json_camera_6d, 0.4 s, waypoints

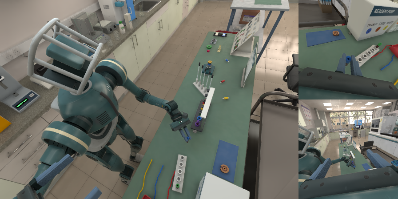R -150 163 310, 63 -57 53, 76 30 -58, 110. L 224 226 848, 45 89 -8, -88 43 -22, 15. Base. Camera 924, -12 -65 -75
{"right": {"position": [-0.150, 0.163, 0.310], "rotation": [-0.172, -0.764, -0.622, 0.759, 0.299, -0.578], "gripper": 0.110}, "left": {"position": [0.224, 0.226, 0.848], "rotation": [0.163, -0.174, -0.971, -0.877, 0.426, -0.224], "gripper": 0.015}, "base": [0.000, 0.000, 0.000]}

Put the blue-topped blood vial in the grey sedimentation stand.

{"right": {"position": [-0.150, 0.163, 0.310], "rotation": [-0.172, -0.764, -0.622, 0.759, 0.300, -0.578], "gripper": 0.110}, "left": {"position": [0.276, 0.123, 0.937], "rotation": [0.297, -0.254, -0.920, -0.704, 0.593, -0.391], "gripper": 0.010}, "base": [0.000, 0.000, 0.000]}
